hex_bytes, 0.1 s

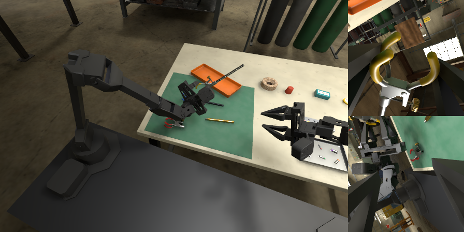R 304 463 355, -71 44 55, 34 90 -28, 50. L 121 511 571, 51 13 85, -60 -65 46, 46. Camera 639, 0 78 63, 100 0 0

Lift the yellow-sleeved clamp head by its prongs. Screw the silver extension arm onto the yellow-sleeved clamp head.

7F38047EF7E080C7C93DC7CF7D28807D181069E72F
